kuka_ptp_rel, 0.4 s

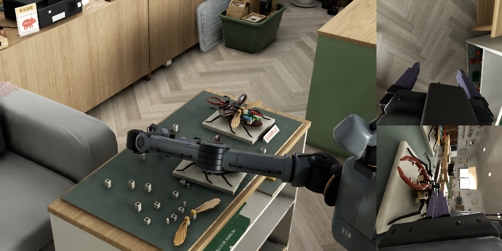R joints 96 39 116 45 2 115 22, 196 -747 965, -91 33 -23, -25 -2 97, 3. L joints 22 -10 -37 90 13 -114 26, 462 -38 707, 0 0 -100, 0 -100 0, 94. Torso joints 252. Base. Camera 1135 634 2110, -47 -70 -54, -84 55 2

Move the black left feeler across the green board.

R: PTP_REL {A1 -0.51, A2 0.26, A3 -0.36, A4 -0.39, A5 1.53, A6 0.54, A7 -1.34}
R: GRIP(0.0)
L: PTP_REL {A1 0.03, A2 -0.06, A3 -0.03, A4 -0.07, A5 0.02, A6 0.03, A7 0.03}
